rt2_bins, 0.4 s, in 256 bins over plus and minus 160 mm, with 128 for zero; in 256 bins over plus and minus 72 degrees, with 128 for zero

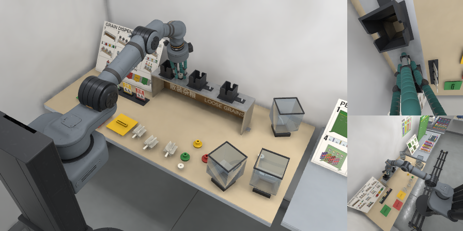R 797 11 184, 24 4 -97, -89 -38 -24, 33. Base. Camera -354 -652 1164, 62 38 -69, 52 -85 -1

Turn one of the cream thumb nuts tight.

0 128 128 128 114 130 186 255 128 128 128
